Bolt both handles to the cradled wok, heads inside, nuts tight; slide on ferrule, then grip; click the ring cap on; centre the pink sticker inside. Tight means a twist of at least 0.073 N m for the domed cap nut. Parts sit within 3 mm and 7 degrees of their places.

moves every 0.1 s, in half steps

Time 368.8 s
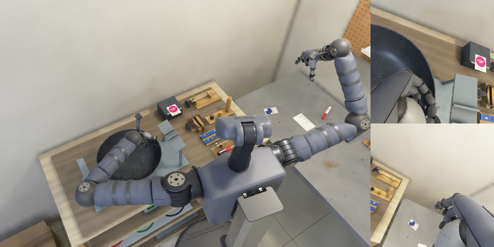C552 R634735505500600500466500594072t515488623i515606624m506544574r490540566l479539559e676744439 L462819470573557537568443453000t517464606i519447608m507455564r490457556l479458552e412768367

L440520458512454479500
L459522470510462483500
L494526499505476489500
L525528522
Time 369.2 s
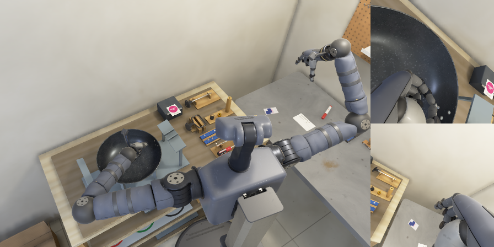C552 R634735505500600500466500594072t515488623i515606624m506544574r490540566l479539559e676744439 L453824465566545560571437468000t517464606i519447608m507455564r490457556l479458552e413767356

L533526528500498500500
L525518522
L515508511
hold
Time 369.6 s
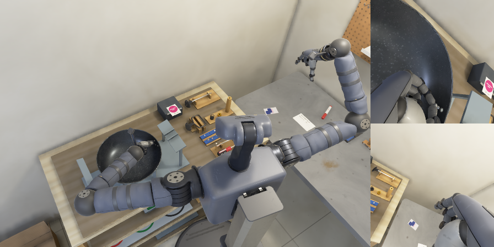C552 R635735505500600500466500594072t515488623i515606624m506544574r490540566l479539559e676744439 L459828470566545561571437469000t517464606i519447608m507455564r490457556l479458552e412771363

hold
hold
L505504504494502504500
L509506509489502510500e496498529
